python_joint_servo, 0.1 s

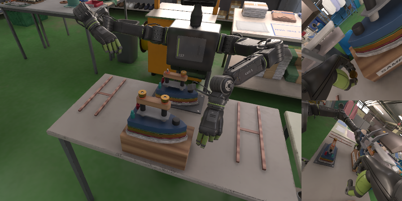R joints 120 66 -91 81 138 -89 -42, 438 -302 252, -3 20 -98, 33 93 18, 20, tips 16 22 106, 17 71 107, 6 44 74, -10 41 66, -22 39 59. L joints 113 28 -118 73 88 -51 47, 655 166 79, 0 0 -100, -100 5 0, 20, tips 15 -29 125, 23 -64 126, 6 -63 125, -10 -41 57, -21 -40 52. Torso joints 236. Base. Camera 1165 142 667, -72 -26 -64, -34 94 0
right.servo_j([2.089, 1.146, -1.589, 1.417, 2.407, -1.546, -0.739])
right.gripper.move(0.020)
right.move_thumb(0.016, 0.022, 0.106)
right.move_index(0.017, 0.071, 0.107)
right.move_middle(0.006, 0.044, 0.074)
right.move_ring(-0.010, 0.041, 0.066)
right.move_little(-0.022, 0.039, 0.059)
left.servo_j([1.965, 0.490, -2.063, 1.278, 1.535, -0.898, 0.813])
left.gripper.move(0.020)
left.move_thumb(0.015, -0.029, 0.125)
left.move_index(0.023, -0.064, 0.126)
left.move_middle(0.006, -0.063, 0.125)
left.move_ring(-0.010, -0.041, 0.057)
left.move_little(-0.021, -0.040, 0.052)
torso.move(0.236)
base.move(0.000, 0.000, 0.000)

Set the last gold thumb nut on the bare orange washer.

right.gripper.move(0.021)
right.move_index(0.016, 0.071, 0.107)
right.move_middle(0.006, 0.044, 0.073)
right.move_little(-0.021, 0.039, 0.059)
left.servo_j([2.046, 0.472, -2.039, 1.242, 1.621, -0.982, 0.753])
left.gripper.move(0.005)
left.move_thumb(0.016, -0.049, 0.118)
left.move_index(0.022, -0.054, 0.122)
left.move_middle(0.005, -0.054, 0.122)
left.move_ring(-0.011, -0.042, 0.056)
left.move_little(-0.021, -0.041, 0.051)
